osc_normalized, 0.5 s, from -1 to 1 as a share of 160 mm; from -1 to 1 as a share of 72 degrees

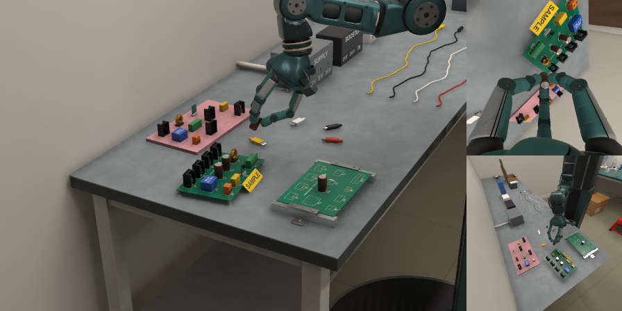R 370 159 105, 51 25 -82, 83 9 54, 13, tips 0 -14 152, 13 8 154, -13 8 154. Base. Camera -13 1522 763, 27 -84 -47, -96 -29 -4

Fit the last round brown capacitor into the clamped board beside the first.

[-0.632, 0.376, -0.013, 0.094, 0.414, -0.566, 0.99, 0.000, 0.000, 0.000, 0.000, 0.000, 0.000, 0.000, 0.000, 0.000, 0.000, 0.000, 0.000]
